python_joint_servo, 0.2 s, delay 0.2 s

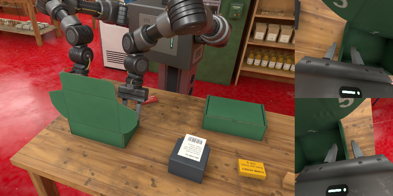R joints 111 21 -118 114 -59 -10 -13, 546 -136 105, 34 8 -94, 23 -97 0, 44. L joints 116 5 -121 119 -65 -7 34, 488 97 105, 33 8 -94, 24 -97 0, 44. Torso joints 672. Base. Camera 1038 535 665, -69 -45 -56, -55 83 1
right.servo_j([1.938, 0.359, -2.065, 1.982, -1.028, -0.168, -0.227])
right.gripper.move(0.044)
left.servo_j([2.020, 0.081, -2.107, 2.084, -1.128, -0.119, 0.599])
left.gripper.move(0.044)
torso.move(0.672)
base.move(0.000, 0.000, 0.000)

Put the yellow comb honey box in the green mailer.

right.servo_j([2.022, 0.328, -2.030, 2.076, -1.068, -0.121, -0.101])
left.servo_j([2.103, 0.178, -2.085, 2.177, -1.142, -0.072, 0.593])
torso.move(0.671)
